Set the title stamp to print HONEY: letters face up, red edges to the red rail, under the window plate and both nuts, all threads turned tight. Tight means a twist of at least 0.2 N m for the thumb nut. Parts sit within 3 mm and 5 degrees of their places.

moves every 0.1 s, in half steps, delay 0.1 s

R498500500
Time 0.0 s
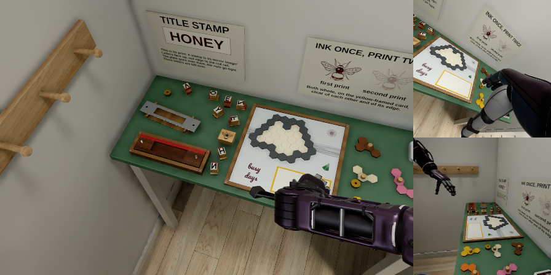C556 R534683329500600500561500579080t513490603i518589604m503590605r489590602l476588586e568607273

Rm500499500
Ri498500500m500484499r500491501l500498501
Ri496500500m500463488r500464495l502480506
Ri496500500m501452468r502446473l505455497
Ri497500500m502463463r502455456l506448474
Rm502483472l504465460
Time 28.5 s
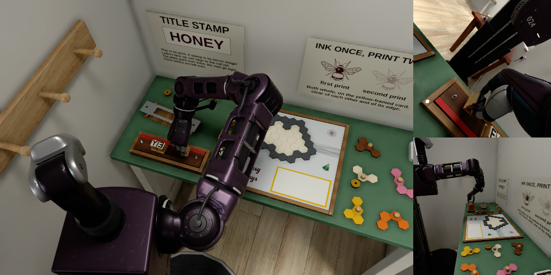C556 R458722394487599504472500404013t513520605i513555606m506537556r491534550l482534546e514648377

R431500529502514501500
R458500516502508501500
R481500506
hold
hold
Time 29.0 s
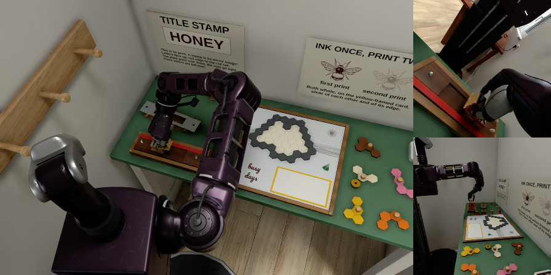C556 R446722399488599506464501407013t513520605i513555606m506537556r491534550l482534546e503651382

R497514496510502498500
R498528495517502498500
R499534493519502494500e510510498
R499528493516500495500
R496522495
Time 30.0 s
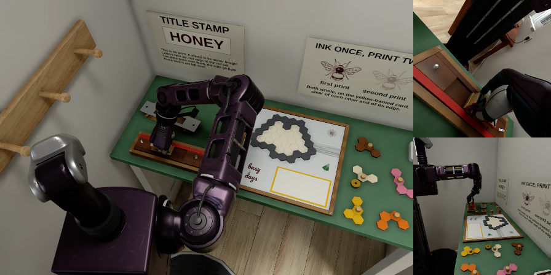C556 R445730399489598518463513408013t513520605i513555606m506537556r491534550l482534546e505653382

R495508504483500507500
R496506507480500508500
R498504504
R499502502494500503500
R498500499
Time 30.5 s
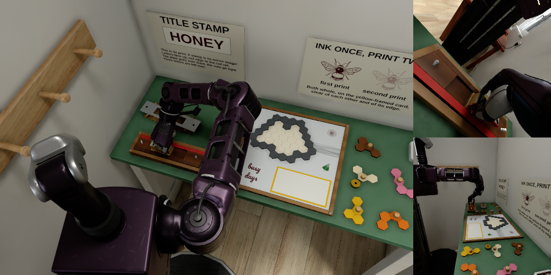C556 R445732400484599506463500407013t513520605i513554606m506537556r491534550l482534546e503660382

hold
hold
R498500499500500496500t501504499i501496499
Rt499500500i500499500
R498498499500500496500t500498500i500502500
R498494499t500496500i500504500
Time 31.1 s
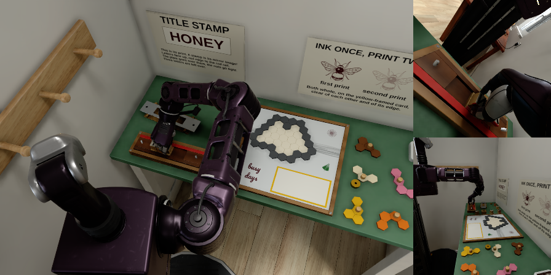C556 R445732400485599506463500407013t513520605i513555606m506537556r491534550l482534546e503660383

R499478497t500490500i500512500m500500502r500500501l500500501
R497460496t500489500i500514500r500500502
R498454499t500493500i500510500m499500505r500500503e506470497
R499460502500504500500l500500501e504470497
R510470519499514502500m500500504l500500501
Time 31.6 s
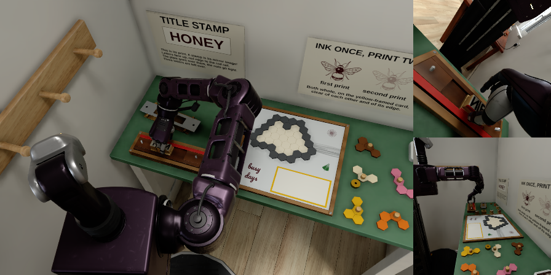C556 R445726400486599506463500407031t512509605i513569606m506537558r491534552l482534547e504656382

R527482539501528503500r500500502l500500501
R546492567503548506500l500500501
R562496589507564508500l500500501
R571498605509574509500r500500501l500500501
R573500610510578507500
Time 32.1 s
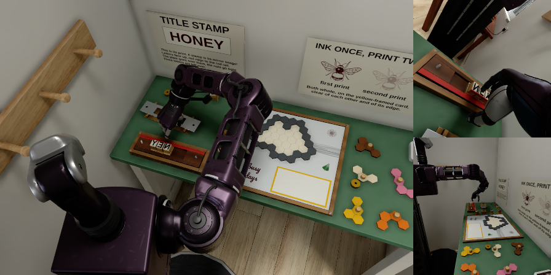C556 R453722412485598512437500422031t512509605i513569606m506537562r491534555l482534548e511656379

R572500612511580506500e535530485
R574500613512580504500l501500501
R576500614512582504500
R571500610512578502500
R563510600513572500500l500499501
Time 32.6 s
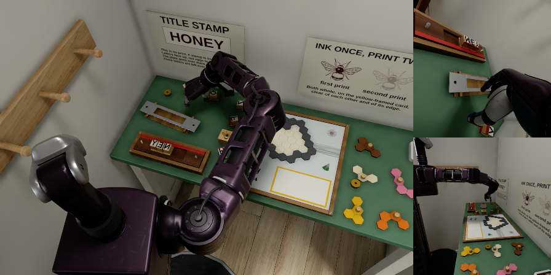C556 R472722440493596527403500477031t512509605i513569606m506537562r491534555l482534549e518662376

R549524582512558499500
R529538552507536499500
R513542523505518498500
R500530504
hold
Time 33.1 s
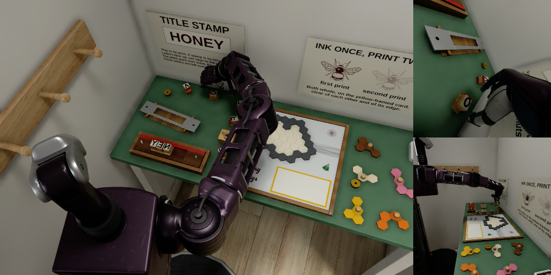C556 R483728457506594533402499518031t512509605i513569606m506537562r491534555l482533550e514668378

hold
hold
hold
R497512496t500504500i500496500
R497526496498502499500
R497536496t500504500
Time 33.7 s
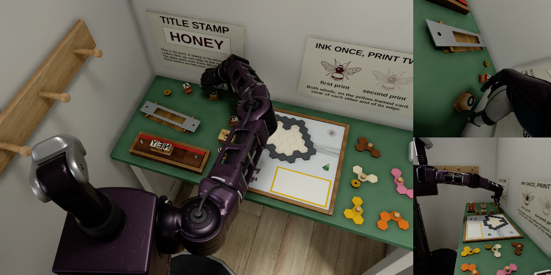C556 R484730457506594534402500519031t513509605i513569606m506537562r491534555l482533550e514670378

R498532499t500504500i500495500
R499520497t500504500i500494500
R499506497t500504500i500493500
Rt500505500i500493500
Rt500505500i500493500
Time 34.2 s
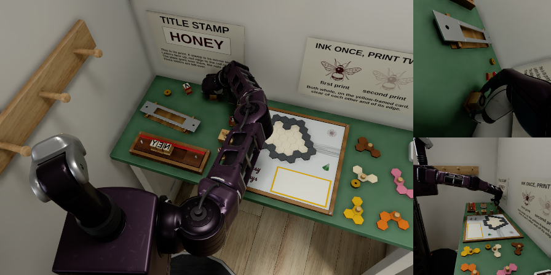C556 R484737457507594533402500520020t513516605i513561606m506537562r491534555l482533550e512674378

Rt500505500i500493500
Rt500505500i501493500
Rt500503499i501495499
Rt500507498i501492497m500500498r500500498l501500498
Rm500500497
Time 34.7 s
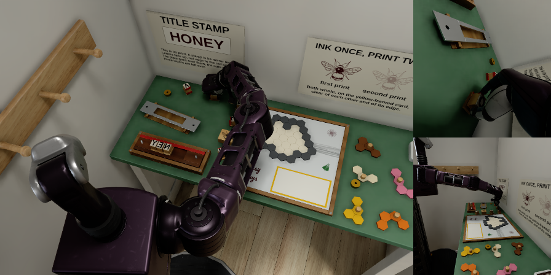C556 R484737457507594533402500520014t513519605i513555607m506537562r491534555l482533550e512674378

R496488498t501510498i501491498r500500497
R496468498m500500497l500500498
R498450499
R499444497m500500497r500500498l500500498
R497446494500502500500
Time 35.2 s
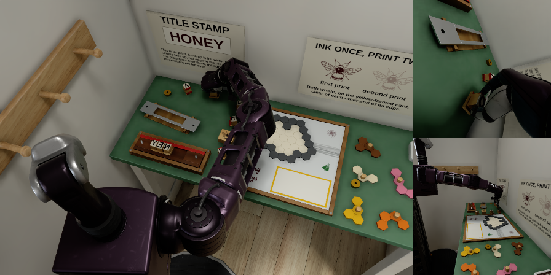C556 R484732457507594533402500520013t513520605i513554606m506537558r492534552l482533547e513671378

R492450489500508500500e523452490
R482460475500522500500
R470478455500540500500r500501499l500501499
R460492438500550500500
R467498447499542502500
